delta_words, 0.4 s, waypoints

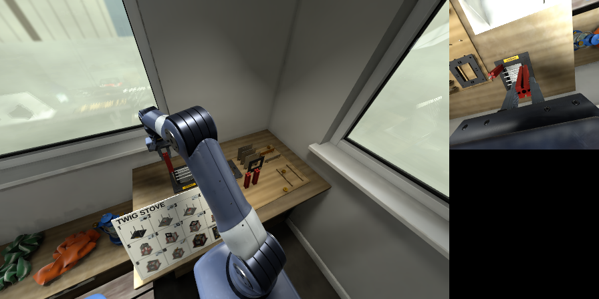R -288 534 512, 0 100 0, -91 0 -42, 24. Base. Camera 813, 0 69 73, 100 0 0

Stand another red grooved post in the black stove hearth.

R down 93 near 1 close 22 B500500500
